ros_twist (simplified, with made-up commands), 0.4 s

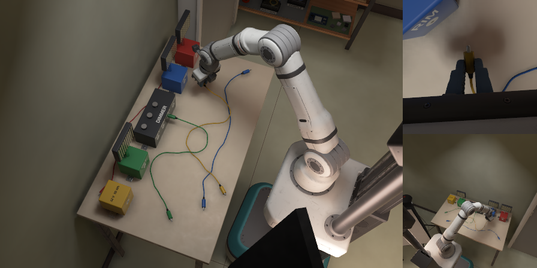R 599 -217 68, 15 -7 -99, -42 -91 0, 13. Base. Camera 228 683 1416, 18 -44 -88, -90 -43 3

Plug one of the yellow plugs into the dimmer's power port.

twist: {linear: {x: -0.004, y: 0.204, z: -0.001}, angular: {x: 0.00, y: 0.02, z: 0.72}}
gripper: {position: 0.000}
cmd_vel: {linear: {x: 0.000, y: 0.000}, angular: {z: 0.000}}
